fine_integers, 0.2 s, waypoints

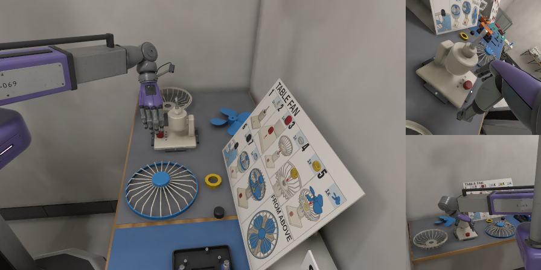R 366 483 63, 0 0 -100, 48 -88 0, 93, tips 15 -9 122, 21 103 119, 4 105 123, -13 99 121, -29 94 102. Camera 718 -220 596, -21 77 -61, 96 27 1
36586,48273,6263,-30401,-7777,-70,9310,1479,-920,12228,2111,10342,11891,391,10464,12262,-1319,9903,12112,-2877,9424,10209

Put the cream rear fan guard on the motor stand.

36574,48251,6370,-30404,-7776,-68,9310,1482,-942,12198,2134,10331,11889,393,10349,12316,-1263,10356,11947,-2888,10035,9952
